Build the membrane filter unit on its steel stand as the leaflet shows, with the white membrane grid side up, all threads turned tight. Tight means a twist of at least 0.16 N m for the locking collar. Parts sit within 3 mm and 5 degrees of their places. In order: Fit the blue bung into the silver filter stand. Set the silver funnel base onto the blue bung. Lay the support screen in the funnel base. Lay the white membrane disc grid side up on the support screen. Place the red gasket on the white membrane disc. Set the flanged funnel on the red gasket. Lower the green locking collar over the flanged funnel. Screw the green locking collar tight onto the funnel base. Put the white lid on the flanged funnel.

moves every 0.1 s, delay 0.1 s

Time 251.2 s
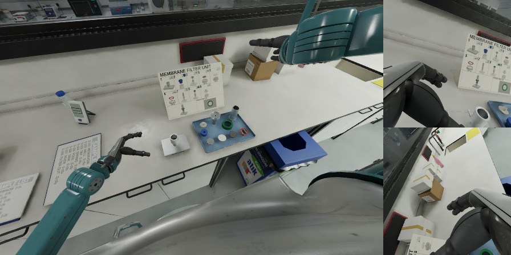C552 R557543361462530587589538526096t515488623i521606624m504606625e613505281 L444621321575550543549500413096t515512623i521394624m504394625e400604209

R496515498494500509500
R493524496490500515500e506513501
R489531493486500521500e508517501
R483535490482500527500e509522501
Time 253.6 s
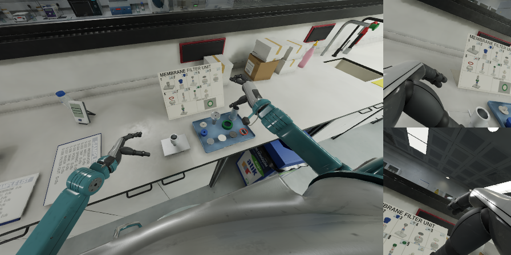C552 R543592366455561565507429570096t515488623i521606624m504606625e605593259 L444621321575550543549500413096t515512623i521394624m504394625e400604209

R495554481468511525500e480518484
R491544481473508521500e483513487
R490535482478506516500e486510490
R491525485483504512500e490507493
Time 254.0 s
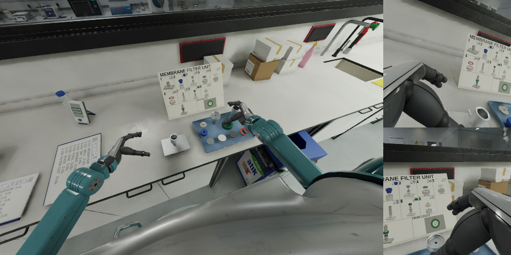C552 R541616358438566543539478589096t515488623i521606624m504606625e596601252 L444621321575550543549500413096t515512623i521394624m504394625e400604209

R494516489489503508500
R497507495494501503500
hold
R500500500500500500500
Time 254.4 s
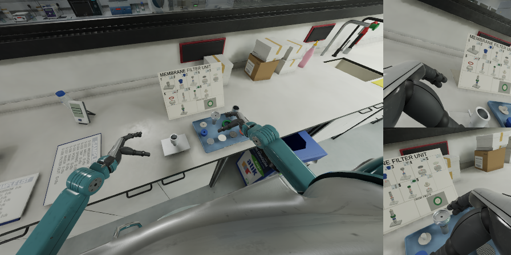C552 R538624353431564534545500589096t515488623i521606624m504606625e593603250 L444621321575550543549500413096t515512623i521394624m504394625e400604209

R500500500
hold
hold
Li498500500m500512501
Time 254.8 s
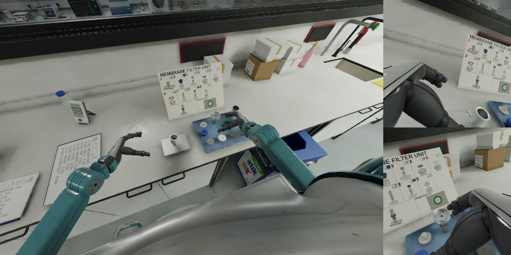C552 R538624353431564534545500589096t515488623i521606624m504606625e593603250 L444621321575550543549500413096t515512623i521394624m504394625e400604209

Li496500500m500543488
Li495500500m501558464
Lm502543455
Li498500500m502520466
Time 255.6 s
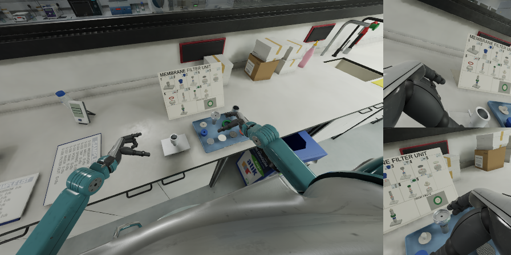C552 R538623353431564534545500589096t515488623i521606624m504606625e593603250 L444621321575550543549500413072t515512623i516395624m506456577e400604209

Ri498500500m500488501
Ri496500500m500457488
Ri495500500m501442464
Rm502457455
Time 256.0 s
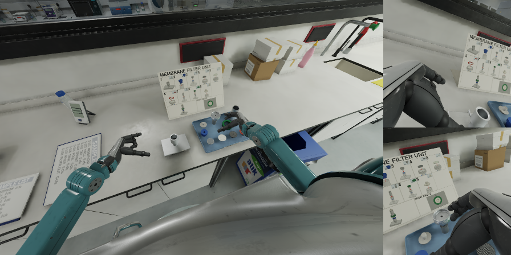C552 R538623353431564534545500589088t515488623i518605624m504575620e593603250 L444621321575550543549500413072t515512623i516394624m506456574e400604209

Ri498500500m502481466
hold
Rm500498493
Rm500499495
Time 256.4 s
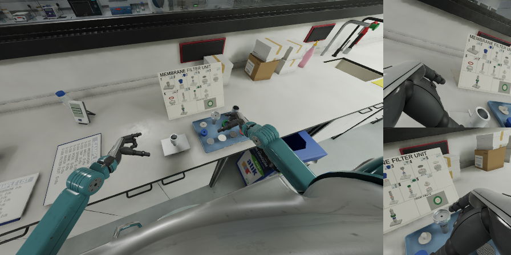C552 R538623353431564534545500589072t515488623i516605624m506544579e593603250 L444621321575550543549500413072t515512623i516394624m506456574e400604209

R498503501t500505501i500495501
R495510502500499500500t500510501i500490501
R490520505500499499500t500512501i500488501
R484531508499499498500t500513500i500487500
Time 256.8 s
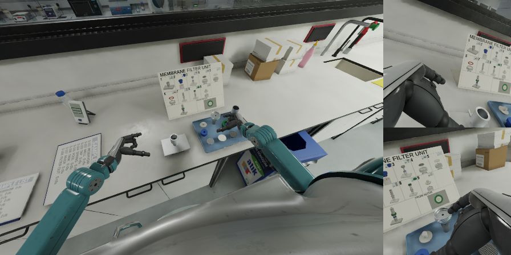C552 R536626354431564534544500590060t515495624i516597625m506543574e592604250 L444621321575550543549500413072t515512623i516394624m506456574e400604209

R479538509499498498500t500512500i500488500
R478540509500498499500t500505500i500494500
R481536508500498499500t500517499i500483499m500500498
R486527506t500502500i500498500m500501500
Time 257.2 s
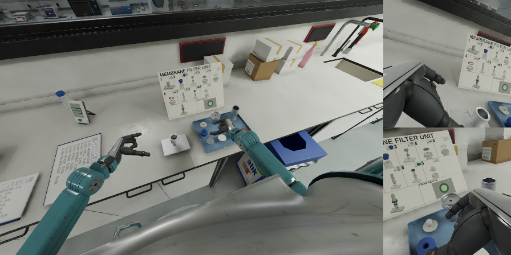C552 R528642357432566531542500591042t515507624i516585625m506543574e583608254 L444621321575550543550500413072t515512623i516394624m506456574e401604209

R491517504500499499500t500514499i500488499m500500498
Rt500496500i500506500m500500501
R499502500
hold
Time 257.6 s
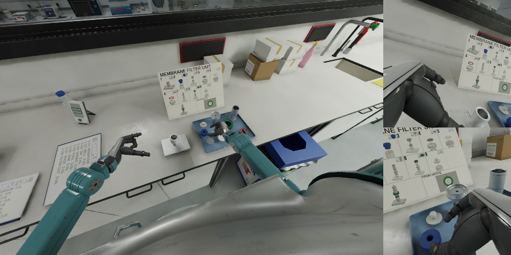C552 R525648359432567531540499592031t515515624i515578625m506544573e579610256 L444621321575550543549500413072t515512623i516394624m506456574e401604209

hold
R496506502499500500500
R490512504
R486516505
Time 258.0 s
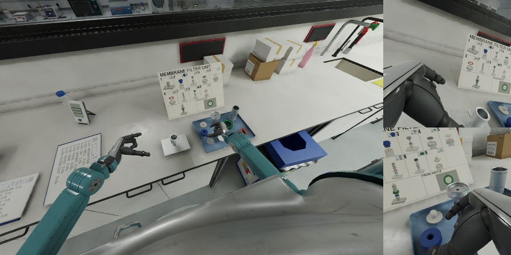C552 R523651360432567530540500592037t515511624i516583625m506544574e576611257 L444621321575550543549500413072t515512623i516394624m506456574e400604209

R486517505
R489513505
R492509503
R496505502
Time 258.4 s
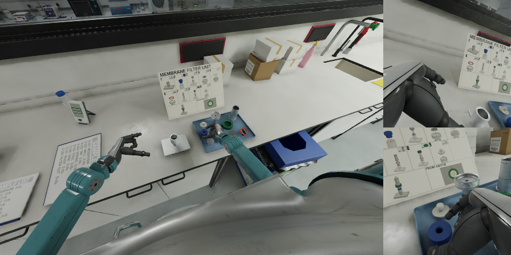C552 R518656361432567530540500592037t515511624i516583625m506544574e571612259 L444621321575550543549500413072t515512623i516394624m506456574e400604209

hold
R500500500
hold
Rt500504500i500497500
Rt500506500i500495500
Rt500506500
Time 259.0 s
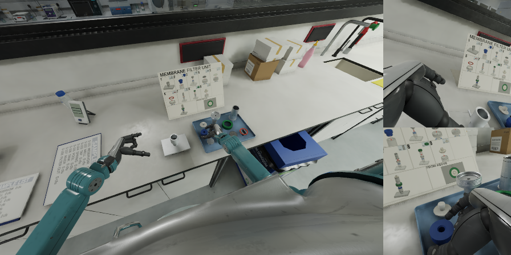C552 R518657362432567530540500591035t515513624i516581625m506544574e570612260 L444621321575550543549500413072t515512623i516394624m506456574e400604209

Rt500504500i500495500
Rt500503500i500496500
Rt500503500i500496500
Rt500503500i500496500
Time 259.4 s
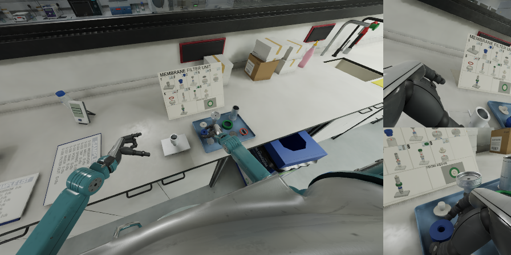C552 R518657362432567530540500591026t515518624i516575625m506544574e570612260 L444621321575550543549500413072t515512623i516394624m506456574e400604209

Rt500504500
Ri500497500
Rt500501500i500499500
Rt500505499i500494499m500500498
Rt501510498i501490498m500500497
R500499500t501511498i501489498m500500497
R500493500t500511498i501489498m500500497
R500485500m500500497
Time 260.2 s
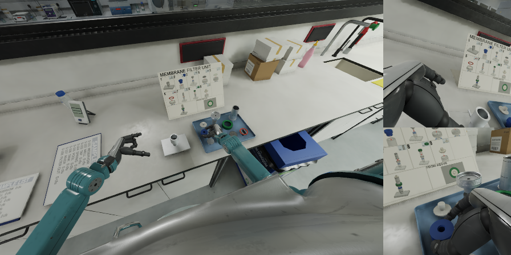C552 R518657362432567530540500591022t515521624i516572625m506544572e570612260 L444621321575550543549500413072t515512623i516394624m506456574e400604209

R497475498m500500497
R492467495500499500500t501511498m500500497e505499498
R484463490500498500500e503499497
R476464485500496500500m500500497
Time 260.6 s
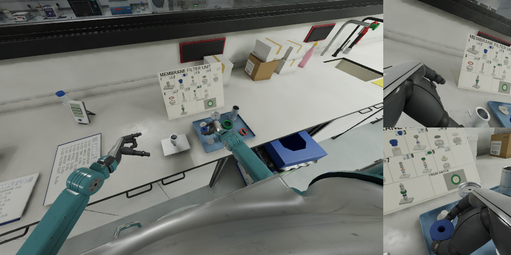C552 R516647361432567530540500592022t515521624i515572625m506544568e571612258 L444621321575550543549500413072t515512623i516394624m506456574e400604209

R469469480500495500500
R466475478500495500500m500500497
R466482478500495500500
R469487480500495500500e493502500
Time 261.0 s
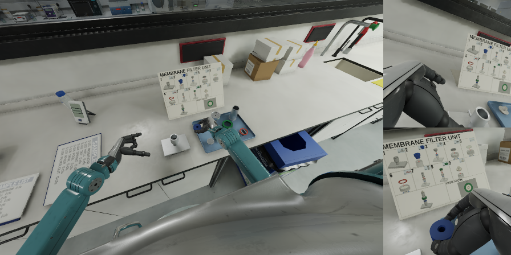C552 R504634353431567526535500594022t515521624i515572625m506544565e568613256 L444621321575550543549500413072t515512623i516394624m506456574e400604209

R476491485500496500500m500501499e501500505
R484494490500497501500e502499505
R491497495e500500502
R497499498e499500501
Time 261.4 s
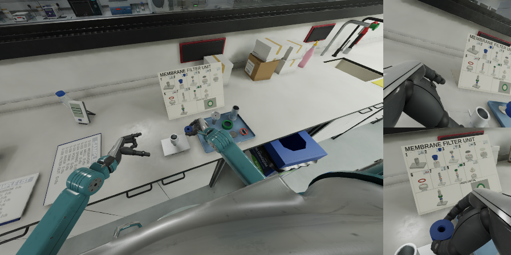C552 R494630346429567522529500596022t515521624i515572625m506545563e566613256 L444621321575550543549500413072t515512623i516394624m506456574e400604209

hold
hold
R493501499
R484501497e491501505
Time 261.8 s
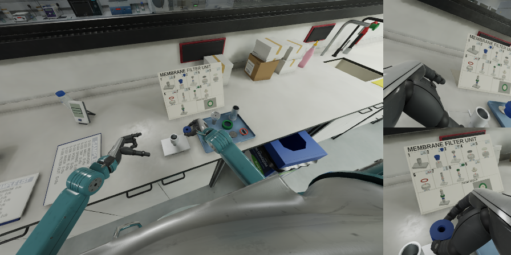C552 R493629346429567521529500596022t515521624i515572625m506545563e566613256 L444621321575550543549500413072t515512623i516394624m506456574e400604209

R474500496e490500512
R469501496e490499516
R468505496e490498517
R472508495e492498516
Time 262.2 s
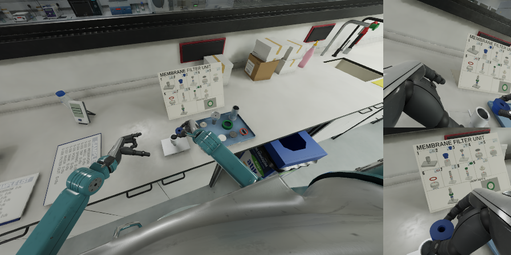C552 R481630344429567521529500596022t515521624i515572625m506545563e562613260 L444621321575550543550500413072t515512623i516394624m506456574e400604209

R483510497e497498511
R494510499e502499507
R500510500
R501509500
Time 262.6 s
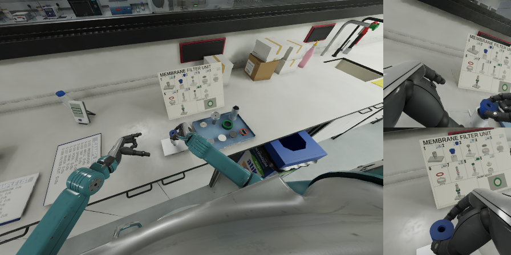C552 R475634343429567522529500596022t515521624i515572625m506545563e560613265 L444621321575550543549500413072t515512623i516394624m506456574e401604209

R500510500
R499511499
R500510499
R501507500
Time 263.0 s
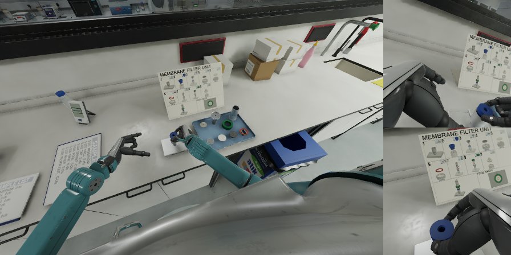C552 R475638343429567521529500596022t515521624i515572625m506545563e560613264 L444621321575550543549500413072t515512623i516394624m506456574e401604209

R501504500
R500502500
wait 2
Rt500506499i500495499
R500501500t500501500i500500501
Rt500499500i500501500
Rt500498500i500501500
Rt500498500i500502500
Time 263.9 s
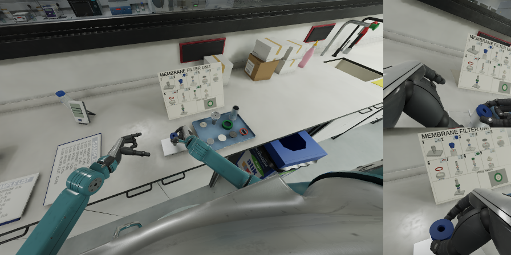C552 R475640343429567522529500596024t516520624i515573626m506545563e560613264 L444621321575550543549500413072t515512623i516394624m506456574e400604209

Rt500497500i500503500
Rt500491500i500509500m500499504
Rt500486500i500514500m500498507
Rt500487500i500512500m500498507
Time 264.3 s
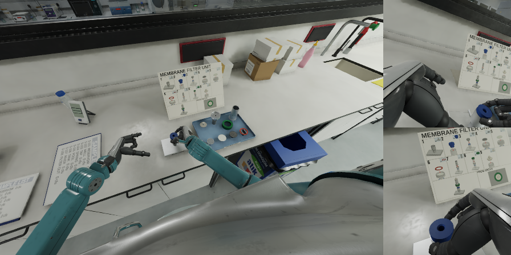C552 R475640343429567521529500596033t516514624i515580625m506544565e560613264 L444621321575550543549500413072t515512623i516394624m506456574e400604209

Ri500507500m500500506
Rm500501505
Ri500501500
hold
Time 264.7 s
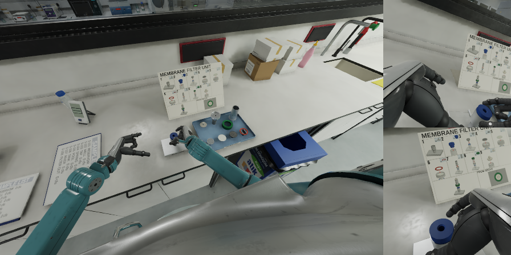C552 R475640343429567521529500596048t516503624i515590626m506543573e560613264 L444621321575550543549500413072t515512623i516394624m506456574e400604209

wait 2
R500499500
R501497500
R502494499
R505487499
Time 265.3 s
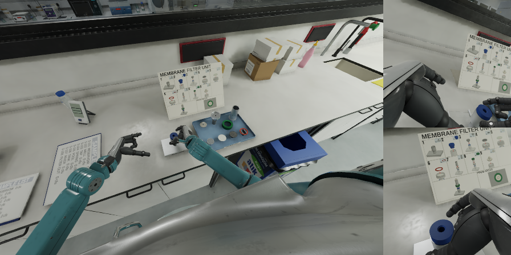C552 R475639343429567521529500596049t516503624i515590625m506544574e560613264 L444621321575550543549500413072t515512623i516394624m506456574e400604209

R510478499
R519474503
R530477512500501499500e526493512
R539485520500502499500e531490515
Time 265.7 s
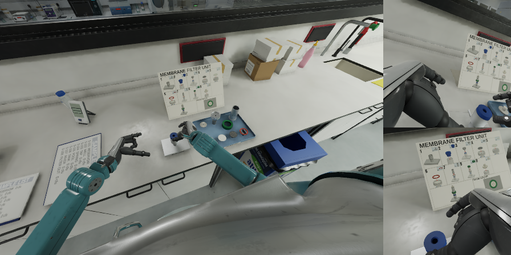C552 R482630344429567522529500596049t516503624i515590625m506544574e564612265 L444621321575550543549500413072t515512623i516394624m506456574e401604209

R543493525499502500500e532488514
R544499527499502500500e531487512
R543501529500503499500e529485511
R543502529500503499500e527484511
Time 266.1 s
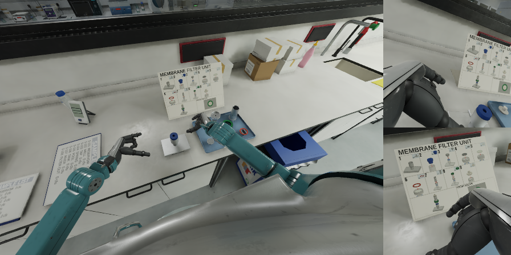C552 R500627354430568523532501595049t516503624i515590625m506544574e578607270 L444621321575550543549500413072t515512623i516394624m506456574e400604209

R544502529500503499500e526484510
R544503528e525484510
R543503528500502499500e523482511
R543503529500503499500
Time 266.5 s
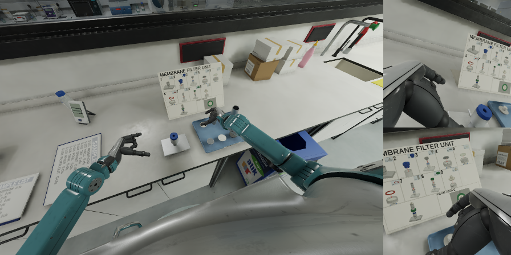C552 R521629368432569526536500593049t516503624i515590625m506544574e591599276 L444621321575550543549500413072t515512623i516394624m506456574e400604209

R543503529500503499500
R542506526500503499500
R538510524
R529514518500502500500
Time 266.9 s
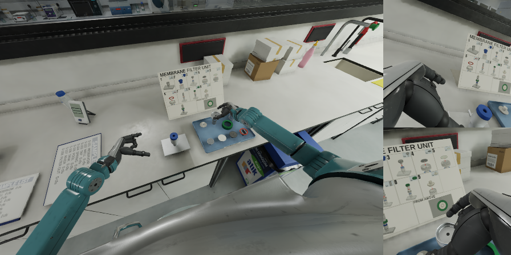C552 R536631378434569528539500592049t516503624i515590625m506544574e597593279 L444621321575550543549500413072t515512623i516394624m506456574e400604209

R517515511
R508512505
hold
hold
